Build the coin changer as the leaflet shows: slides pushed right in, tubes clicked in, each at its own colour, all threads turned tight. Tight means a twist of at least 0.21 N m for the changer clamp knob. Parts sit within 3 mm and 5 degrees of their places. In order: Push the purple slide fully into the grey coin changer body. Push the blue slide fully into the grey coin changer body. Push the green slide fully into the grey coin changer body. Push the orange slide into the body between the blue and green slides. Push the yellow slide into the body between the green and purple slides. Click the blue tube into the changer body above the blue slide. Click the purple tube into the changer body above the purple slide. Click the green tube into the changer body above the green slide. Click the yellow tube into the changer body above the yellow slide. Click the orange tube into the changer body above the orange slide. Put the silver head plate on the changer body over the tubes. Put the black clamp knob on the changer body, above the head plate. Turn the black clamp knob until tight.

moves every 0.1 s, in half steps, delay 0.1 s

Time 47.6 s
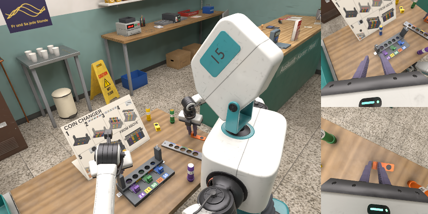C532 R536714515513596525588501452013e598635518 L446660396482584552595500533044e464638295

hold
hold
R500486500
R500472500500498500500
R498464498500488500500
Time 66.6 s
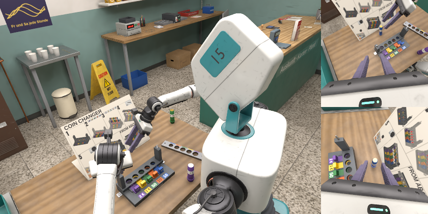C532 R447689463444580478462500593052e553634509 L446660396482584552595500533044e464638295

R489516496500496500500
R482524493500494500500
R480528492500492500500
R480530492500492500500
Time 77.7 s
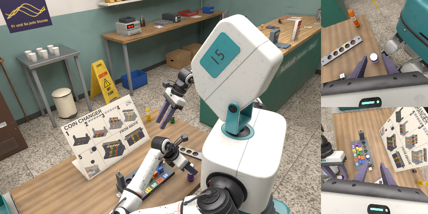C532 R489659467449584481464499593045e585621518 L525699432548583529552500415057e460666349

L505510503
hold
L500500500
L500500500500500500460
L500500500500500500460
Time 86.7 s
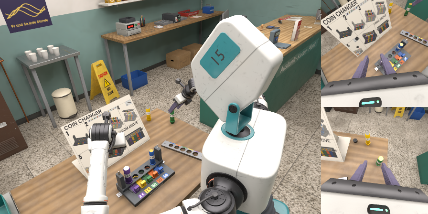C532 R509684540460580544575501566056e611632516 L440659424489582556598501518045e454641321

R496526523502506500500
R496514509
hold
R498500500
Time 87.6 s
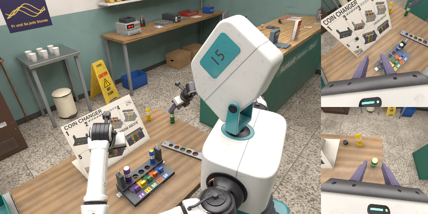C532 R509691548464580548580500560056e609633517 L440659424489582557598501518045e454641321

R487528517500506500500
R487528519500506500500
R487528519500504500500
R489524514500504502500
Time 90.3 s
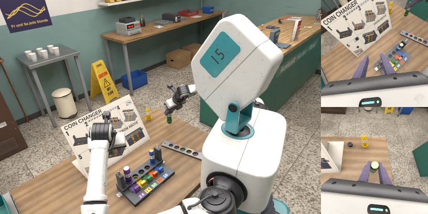C532 R499691540467581550583499556028e595632519 L440659424489582556598501518045e454641321

R455492403498494498500
R455492401500488498500
R455492401500482498500
R455492401500478498500e439488489
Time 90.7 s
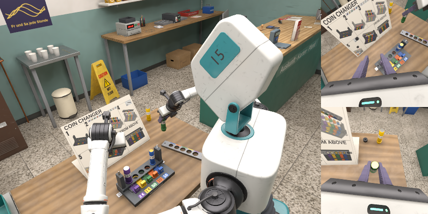C532 R489690518466581547580498560028e580632518 L440659424489582556598501518045e454641321

R454490399502472500500
R456488398502468500500
R456488396502464500500
R456488396502462502500
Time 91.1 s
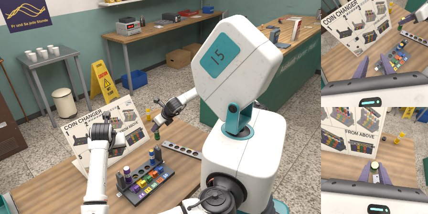C532 R479688496458581541566496575028e566630515 L440659424489582556598501518045e454641321

R458488396500462502500e451490479
R461488393500460502500e455488480
R463486393500460502500e455494478
R465484393498462502500e455498476
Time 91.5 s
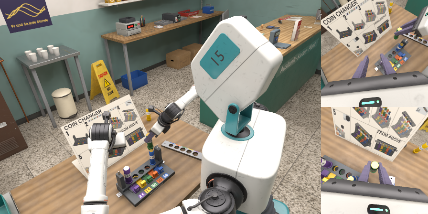C532 R470686472448581528541496591028e555629510 L440659424489582556598501518045e454641321

R468488394496462503500e459498475
R472490397494464503500e465498478
R479500410496468503500e467506478
R483508430496474503500e474508481
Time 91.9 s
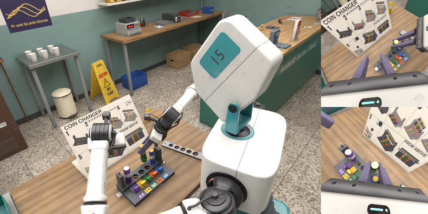C532 R464684449441580510514498599028e546628504 L440659424489582556598501518045e454641321

R490518459498484500500
R497524484
hold
R502504502498500500500
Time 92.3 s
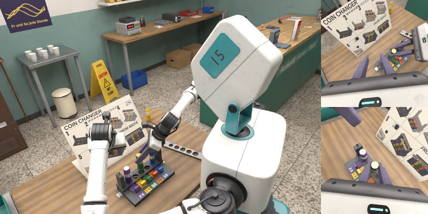C532 R461687438440580501501499600028e541631501 L440659424489582556598501518045e454641321

hold
hold
R500498500
R500502500
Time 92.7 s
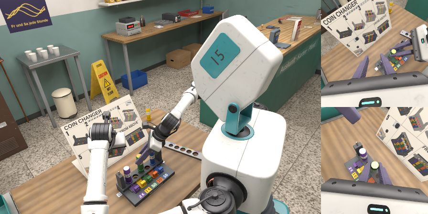C532 R461688439440580500501500600028e542631502 L440659424489582556598501518045e454641321

R498504500
R500508500500500502500
R500508500
R500508500
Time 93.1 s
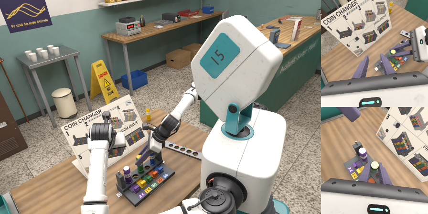C532 R461690439439580501501500600028e542632502 L440659424489582556598501518045e454641321

R500508500
R500512500
R500516500
R500522500
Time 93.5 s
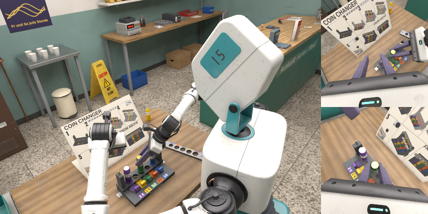C532 R461690439439579501501500600028e542633502 L440658424489582557598501518045e454641321

R500526500
R500532500
R496522501
R500518500
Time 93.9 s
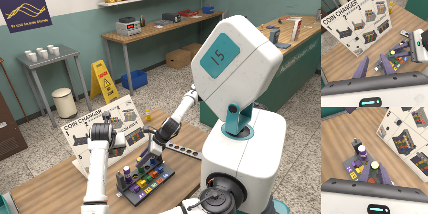C532 R461693439439579501501500600028e542635502 L440659424489582556598501518045e454641321

R500522500
R500528500
R500532500
R500538500
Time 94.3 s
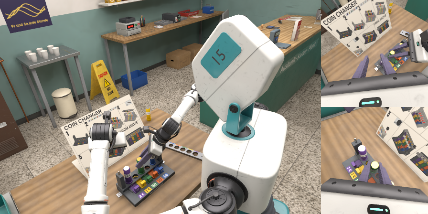C532 R461693439439579501501500600028e542635502 L441658424489582557598501518045e454641321

R500542500
R498502500500500498500
hold
hold
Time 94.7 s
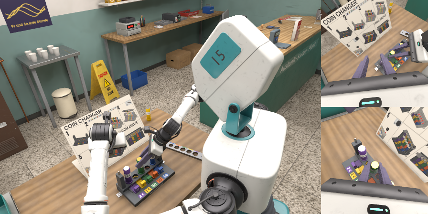C532 R461693439438578501501500600028e542636502 L440659424489582556598501518045e454641321

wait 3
R500498500499500496500
R500496500
hold
R500494500
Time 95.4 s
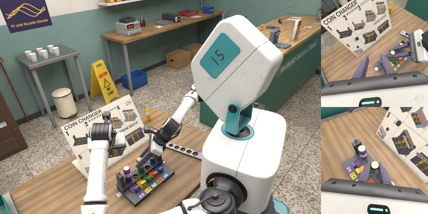C532 R461693439438578501501500600028e542636502 L440659424489582556598501518045e454641321

hold
hold
R500498500500500500500
hold
hold
hold
R500500500500500500510
R500500500500500500508
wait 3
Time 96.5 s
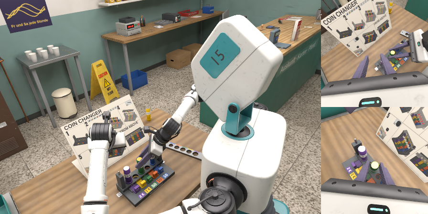C532 R461693439438578501501500600036e542636502 L440659424489582556598501518045e454641321

hold
R502496500500500498500
R502482500499500496500
R499464506500502498505
R499448525499506504500
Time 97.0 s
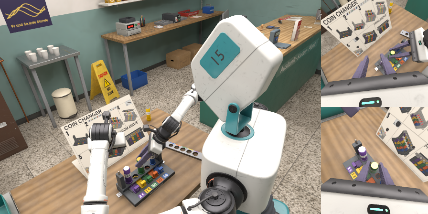C532 R461690439439579501501500600036e542634502 L440659424489582556598501518045e454641321

R502450551498514509510
R505462591500522508500
R510476626502528508500e567490540
R516498617500526502500e561496533
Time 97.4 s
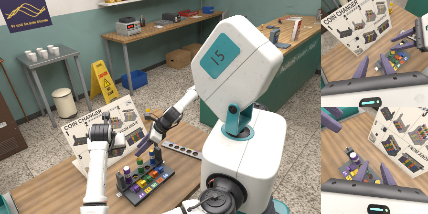C532 R462682452436576506512502599046e548631506 L440658424489582557598501518045e454641321

R515500611502526500504e554496524
R515502611504526499500
R517502611502526500500
R517504611502524498500
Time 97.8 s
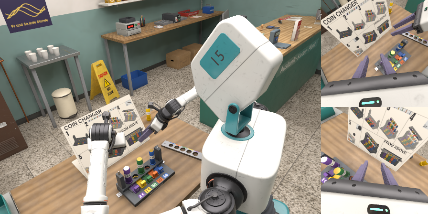C532 R465682477438576520532501595050e562631513 L440659424489582557598501518045e454641321

R517504611502524498503
R517504609502522498500e541496511
R517502609502520498500
R519502608502518498500
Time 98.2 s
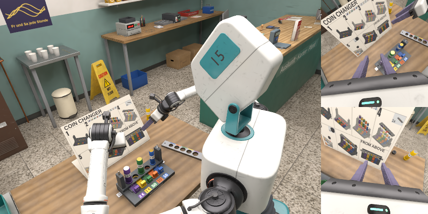C532 R469683505444577531549500587053e574631517 L440659424489582557598501518045e454641321

R518502606500516498500
R516502607500512498500
R516502605502506498503
R516502605502500498500e529498503
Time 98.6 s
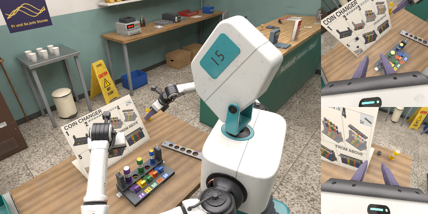C532 R472683526448578536556499583053e579632518 L440659424489582557598501518045e454641321

R515502601500496500500e529498503
R512502595500492500500e518500501
R509508588500490498500
R500514575500490500500
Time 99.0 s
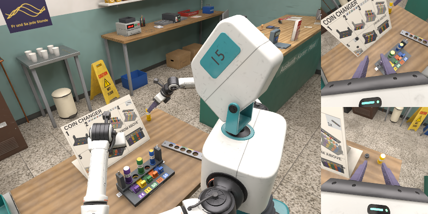C532 R474684548448579533553499585056e584632519 L440659424489582556598501518045e454641321

R492522556500494500500
R488524535
R487520515
hold
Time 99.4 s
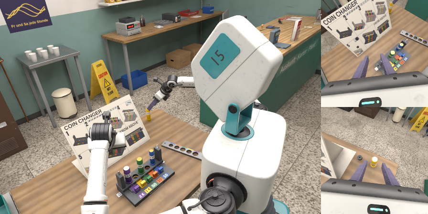C532 R473689559447579531549499587056e581634518 L440659424489582556598501518045e454641321

R498502500
hold
hold
R494508503
R489516506
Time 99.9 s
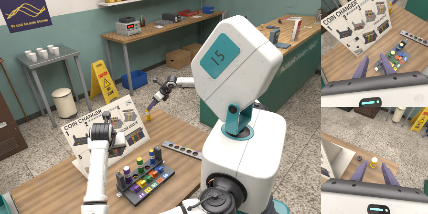C532 R472689559447579531550499587056e580635518 L440659424489582556598501518045e454641321

R483524509500498502500
R480528512
R480530512500500502500
R480530510
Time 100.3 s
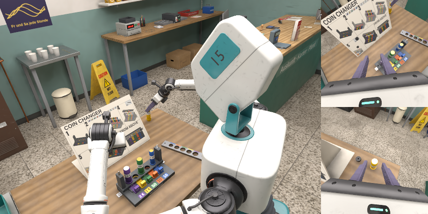C532 R469694561446578531549499587056e576637517 L440659424489582556598501518045e454641321

R481524510500500502500
R487518509
R493510505
hold
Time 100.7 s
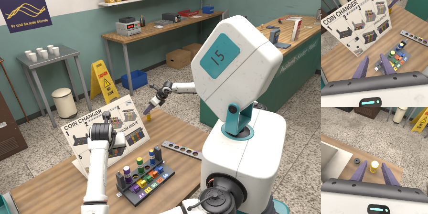C532 R465700563445578531549500587056e572640516 L440659424489582556598501518045e454641321

hold
R500498500500500500460
R500500500500500500460
R500500500500500500460
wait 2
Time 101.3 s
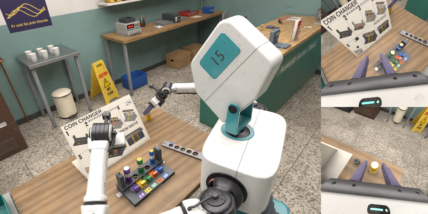C532 R464700563445578531549500587056e571640516 L440659424489582556598501518045e454641321

R500500500500500500463
hold
hold
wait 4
R500484500
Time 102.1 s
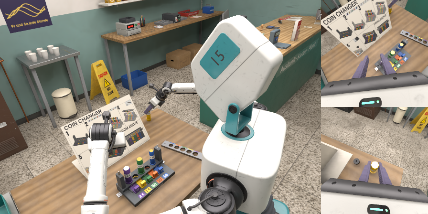C532 R464700563445578531549500587027e571640516 L440659424489582556598501518045e454641321

R502468498
R509448484500492502500
R522438465500484502500
R533438451499476504500
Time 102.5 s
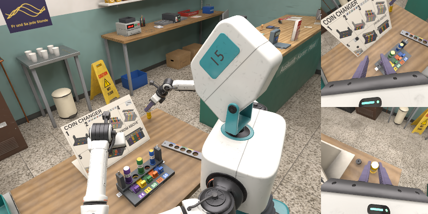C532 R466693561444578529546500589027e574638517 L440659424489582556598501518045e454641321

R539442438499470506500
R546442430499466506500
R548442424497462507500
R549444415497460507500
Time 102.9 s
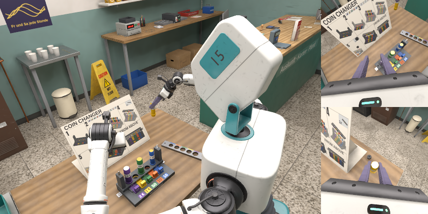C532 R476680547436576514524502597027e589635519 L440659424489582557598501518045e454641321

R550448409497462505500
R544452402496466503500e553488490
R535458396498470502500e541488492
R528466391498472500500e529490492
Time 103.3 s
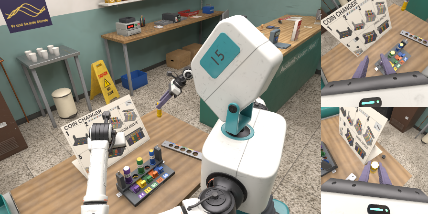C532 R486669527432574495497504600027e603633518 L440659424489582557598501518045e454641321

R522474390498476498500
R515478387500480498500
R511482386502484498500
R507486387501486496500
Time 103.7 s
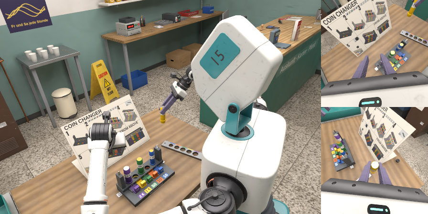C532 R491664502435574485481504598027e608631517 L440659424489582556598501518045e454641321

R503490387499488496500
R499492388501490496500
R499496388503492495500
R495498391503494495500e438478506
